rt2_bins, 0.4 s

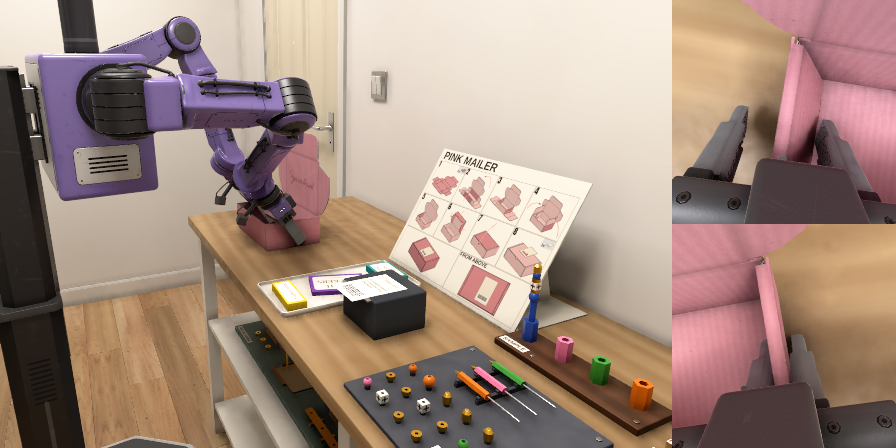R 510 5 25, 53 -9 -84, -9 -99 5, 16. L 527 231 32, 55 3 -84, -8 -99 -9, 66. Base. Camera -116 -1159 474, 51 80 -30, 84 -54 0

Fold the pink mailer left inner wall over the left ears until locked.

0 128 128 128 128 128 128 215 128 128 128 129 129 128 255 128 128 128
